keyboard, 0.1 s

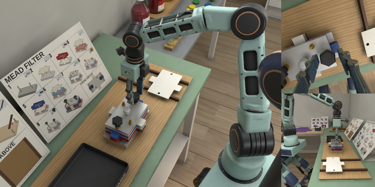R -16 893 841, 0 100 1, 54 0 84, 52. Base. Camera 1824, 0 73 69, 100 -1 0

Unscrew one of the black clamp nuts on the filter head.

> e12
